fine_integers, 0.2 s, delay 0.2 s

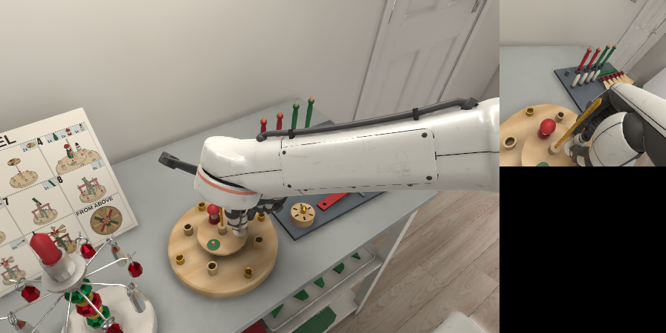R 548 199 107, 8 11 -99, 50 -86 -5, 16, tips 22 47 176, 34 83 178, 8 84 178, -15 60 79, -32 59 72. Base. Camera 188 417 644, 61 -40 -68, -55 -84 1
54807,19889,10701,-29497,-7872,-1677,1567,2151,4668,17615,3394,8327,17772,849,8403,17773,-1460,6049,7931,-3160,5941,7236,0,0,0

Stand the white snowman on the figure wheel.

54739,20425,10034,-29307,-7797,-1538,126,2169,5460,17416,3327,7989,17674,921,8031,17675,-1415,6013,7973,-3061,5938,7289,0,-1,-2
